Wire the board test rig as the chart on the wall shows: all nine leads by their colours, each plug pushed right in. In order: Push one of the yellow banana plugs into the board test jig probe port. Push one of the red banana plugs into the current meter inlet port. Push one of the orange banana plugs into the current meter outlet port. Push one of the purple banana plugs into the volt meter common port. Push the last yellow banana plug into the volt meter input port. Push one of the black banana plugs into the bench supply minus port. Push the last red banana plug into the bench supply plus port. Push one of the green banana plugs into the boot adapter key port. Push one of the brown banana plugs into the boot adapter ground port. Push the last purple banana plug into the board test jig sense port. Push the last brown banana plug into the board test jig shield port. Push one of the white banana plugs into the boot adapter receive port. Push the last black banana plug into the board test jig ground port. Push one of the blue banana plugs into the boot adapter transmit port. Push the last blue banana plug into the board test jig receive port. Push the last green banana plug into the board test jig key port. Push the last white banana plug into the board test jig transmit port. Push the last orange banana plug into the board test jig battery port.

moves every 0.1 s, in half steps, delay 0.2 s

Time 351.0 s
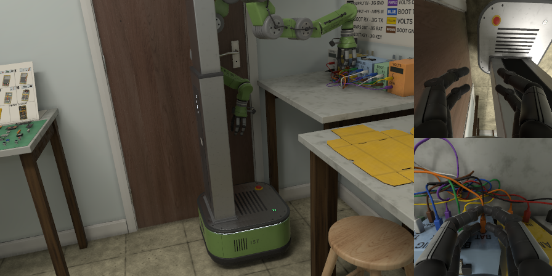C521 R666595708499600500479500598000t518497646i518506647m482510646r482489646e599540671 L526676739476597496518500402050t518533646i518467646m482467646r482533646e485564740

Rt500524484i500464474m500466477r500534478
R502494499500500500500t500502495i500488491m500488492r500512493
R499476498t500475500i500520499m500517500r500484500
R492456497t500469501i500533501m500527501r500473501
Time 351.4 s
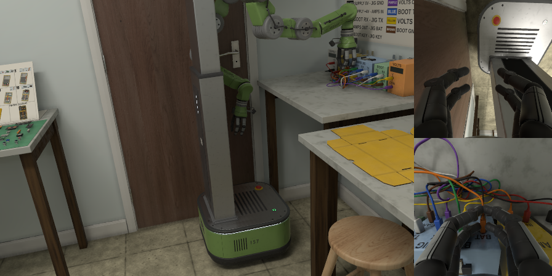C521 R666595708500600500479500598000t518496646i518506647m482510646r482489646e599540671 L526676739476597496518500402050t518533646i518467646m482467646r482533646e485564740

R468440488t500471501i500535502m500529501r500471501
R441438475t500486500i500519501m500516501r500483501
R421448464500502500500r500495500
R412464458i500501500
